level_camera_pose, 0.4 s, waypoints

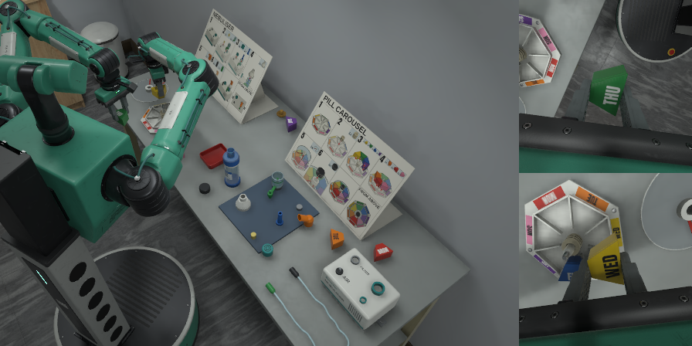R -388 1130 1399, 0 100 0, -37 0 93, 37. L -473 1039 1156, 1 100 -1, -60 0 -80, 37. Base. Camera 1239, 1 76 65, 100 -1 0
R403783600500600500463500593037 L382760539501600499440500420037 B500500500

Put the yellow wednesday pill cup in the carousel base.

R403787598499600500462499592027 L382760539501600499440500420027
